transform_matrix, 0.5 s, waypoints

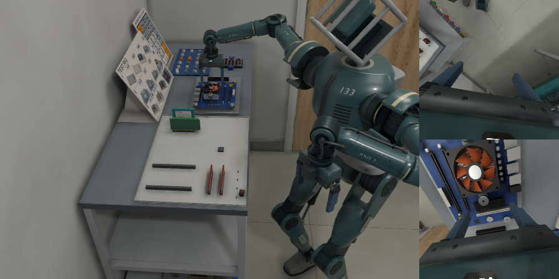R 184 -700 941, 0 0 -100, 82 -58 0, 87. L 413 263 1114, 0 0 -100, 0 100 0, 110. Base. Camera 1015 811 1916, -37 -70 -62, -87 50 -4
right matrix: 0.576 0.818 0.000 0.184 0.818 -0.576 0.004 -0.700 0.003 -0.003 -1.000 0.941; gripper: 0.087
left matrix: -1.000 0.000 0.000 0.413 0.000 1.000 0.000 0.263 0.000 0.000 -1.000 1.114; gripper: 0.110
base: 0.000 0.000 0.000

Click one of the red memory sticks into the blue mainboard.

right matrix: 0.577 0.817 0.005 0.205 0.817 -0.577 0.008 -0.665 0.009 0.000 -1.000 0.962; gripper: 0.032
left matrix: -1.000 0.000 0.000 0.413 0.000 1.000 0.000 0.262 0.000 0.000 -1.000 1.115
